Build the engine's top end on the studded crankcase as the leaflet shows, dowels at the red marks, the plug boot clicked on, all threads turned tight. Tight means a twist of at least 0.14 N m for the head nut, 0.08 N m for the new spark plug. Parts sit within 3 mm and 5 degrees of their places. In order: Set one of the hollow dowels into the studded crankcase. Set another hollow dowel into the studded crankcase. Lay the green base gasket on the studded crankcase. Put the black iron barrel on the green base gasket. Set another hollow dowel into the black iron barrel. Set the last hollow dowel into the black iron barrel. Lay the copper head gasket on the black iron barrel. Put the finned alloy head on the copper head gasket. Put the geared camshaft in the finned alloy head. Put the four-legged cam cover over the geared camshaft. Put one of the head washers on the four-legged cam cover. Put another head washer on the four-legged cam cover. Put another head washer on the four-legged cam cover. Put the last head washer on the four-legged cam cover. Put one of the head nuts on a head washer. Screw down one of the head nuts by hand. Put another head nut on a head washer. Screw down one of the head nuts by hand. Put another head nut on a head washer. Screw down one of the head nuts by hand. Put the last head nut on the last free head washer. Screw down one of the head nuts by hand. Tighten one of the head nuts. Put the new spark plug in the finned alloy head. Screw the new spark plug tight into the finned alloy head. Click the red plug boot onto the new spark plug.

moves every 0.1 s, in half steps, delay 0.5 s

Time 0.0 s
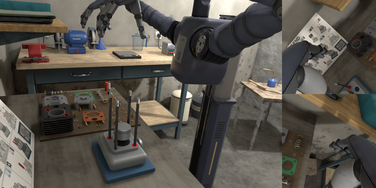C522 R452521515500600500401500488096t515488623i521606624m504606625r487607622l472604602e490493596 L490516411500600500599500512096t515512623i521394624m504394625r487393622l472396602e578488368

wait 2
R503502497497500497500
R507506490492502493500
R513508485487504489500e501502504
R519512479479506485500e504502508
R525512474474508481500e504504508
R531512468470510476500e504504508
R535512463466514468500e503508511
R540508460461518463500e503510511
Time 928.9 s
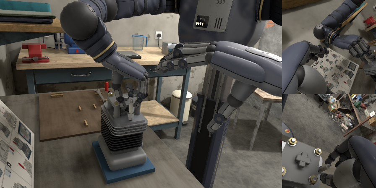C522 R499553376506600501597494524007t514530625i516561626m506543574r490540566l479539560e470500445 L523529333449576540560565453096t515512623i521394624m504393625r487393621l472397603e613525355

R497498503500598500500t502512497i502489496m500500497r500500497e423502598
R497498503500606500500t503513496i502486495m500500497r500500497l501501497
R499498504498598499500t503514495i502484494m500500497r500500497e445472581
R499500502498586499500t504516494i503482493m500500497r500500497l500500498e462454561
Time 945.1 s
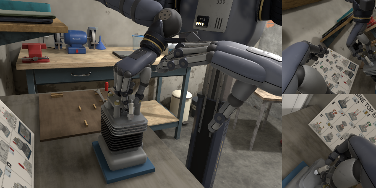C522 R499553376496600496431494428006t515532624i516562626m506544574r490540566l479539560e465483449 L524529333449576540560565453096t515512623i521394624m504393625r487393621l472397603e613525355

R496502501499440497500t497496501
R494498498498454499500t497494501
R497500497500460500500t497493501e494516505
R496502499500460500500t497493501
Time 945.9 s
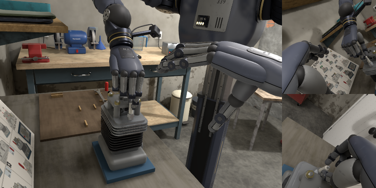C522 R499553376502600494537494407004t515534624i516562626m506544574r490540566l479539560e457469465 L524529333449576540560565453096t515512623i521394624m504393625r487393621l472397603e613525355

R501504498503412499500
R501506498503400499500t500499501
R503506499501396498500
R504506499501400498500e577498401
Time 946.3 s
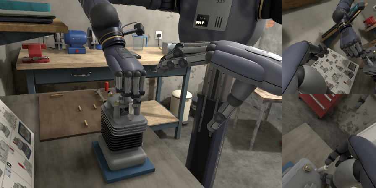C522 R499552376503600495566494425007t514531624i516562626m506544574r490540566l479539560e454484468 L523529334449576540560565453096t515512623i521394624m504393625r487393621l472397603e613525355

R504504499503416499500t500508500i500494500
R504496499502438501500t501507498i500496499
R504496501502472501500t501514496i501489497m500500498r500500498l500500498
R499498502501510503500t502517494i503484494m500500497r500500497e492490504
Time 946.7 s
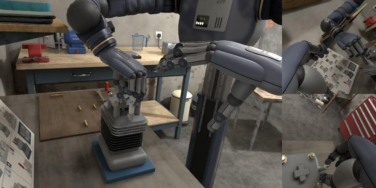C522 R499552376506600498598494483008t515530625i516562626m506544574r490540566l479539560e461499457 L523529334449576540560565453096t515512623i521394624m504393625r487393621l472397603e613525355

R497500503501544503500t502520493i503482493m500500497l501500497
R495500503500572500500m500500497r500500497
R495500503500592500500m500500497r500500497l501501498e424504589
R496500505500606500500t504517494m500500497l501501498
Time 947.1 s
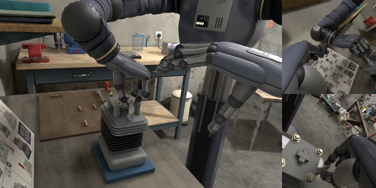C522 R500553376506600502593493537001t515535625i516558625m506544574r490540566l479539560e475499440 L524529333449576540560565453096t515512623i521394624m504393625r487393621l472397603e613525355

R498500506500604500500t505516494m500500497r500500497l500500498
R499500504498590499500m500500497l500500498e455460570
R497500501498582499500
R499500504499572497500t506515494i503484493m500500497r500501498l500501498
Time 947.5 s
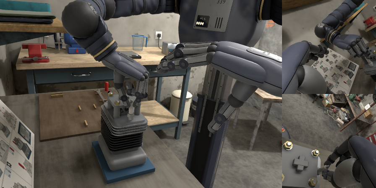C522 R499553376506600500600494499000t513538624i516556625m507544570r490540562l479539556e468499447 L524529333449576540560565453096t515512623i521394624m504393625r487393621l472397603e613525355

R499498504499560497500e494440513
R499498502500552500500
R501500503500550500500t506516495i503482493m500501498r500501498l500501499e507440492
R503500505500550500500
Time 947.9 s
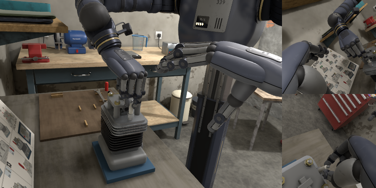C522 R499553376503600496575495434000t513538624i516557625m507544566r490540559l479540554e456494465 L524529334449576540560565453096t515512623i521394624m504393625r487393621l472397603e613526355

R503500505500554500500
R501500503500562500500r499502499l500500499
R501500503500564500500t506514495i503484494e508522482
R501500503500576500500t506513495i503485494
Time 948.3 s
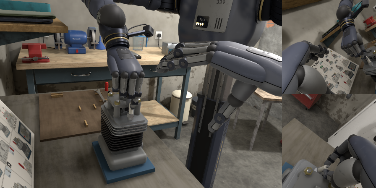C522 R499553376502600495540494408000t514538624i516556625m507545564r490541557l478541552e454482469 L524529333449576540560565453096t515512623i521394624m504393625r487393621l472397603e613525355

R504500501500596500500t504512496i502486495e531520441
R504500499500610500500t504511496i502487495
R504500499499612502500i502486495e559524412
R503500499501608503500t504513496i502487495
